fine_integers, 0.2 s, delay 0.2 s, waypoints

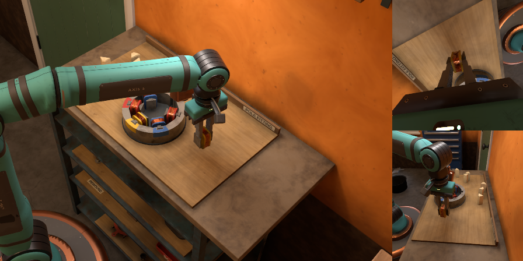R 616 -79 138, 0 0 -100, -99 -12 0, 24. Camera 119 -855 1197, 34 56 -76, 88 -47 5
61598,-7863,13816,23513,-20815,49,2365

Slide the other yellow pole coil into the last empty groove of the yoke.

61006,6489,15588,24114,-20087,16,0
